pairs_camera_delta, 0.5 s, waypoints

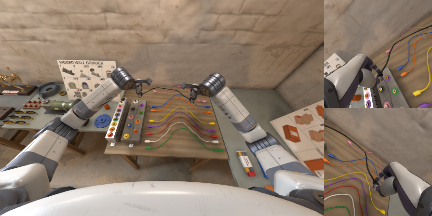R 174 -50 631, -4 62 78, 6 -78 62, 2, tips 15 35 124, 17 59 126, 6 45 63, -11 43 56, -22 42 51. L -131 -83 659, 4 61 79, -6 79 -61, 3, tips 15 -34 124, 16 -60 126, 7 -45 63, -10 -43 56, -22 -41 51. Base. Head 0 52. Camera 655, 0 -62 -78

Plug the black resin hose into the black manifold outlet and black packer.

R: position x=-131 y=-11 z=+7 rotation rx=+1.0 ry=-13.6 rz=+10.5 grip=-2 thumb thumb_x=+3 thumb_y=+17 thumb_z=-6 index index_x=+2 index_y=-18 index_z=-7 middle middle_x=+0 middle_y=+0 middle_z=+1 ring ring_x=+0 ring_y=+0 ring_z=+0 little little_x=+0 little_y=+0 little_z=+0 | L: position x=-56 y=-20 z=+14 rotation rx=-1.3 ry=+13.4 rz=-10.9 grip=-3 thumb thumb_x=+1 thumb_y=-8 thumb_z=-2 index index_x=+1 index_y=+8 index_z=-3 middle middle_x=+0 middle_y=+0 middle_z=+1 ring ring_x=+0 ring_y=+0 ring_z=+0 little little_x=+0 little_y=+0 little_z=+0 | base forward=+0 left=+0 turn_left=+0.0 | head pan=-0.1 tilt=+0.0
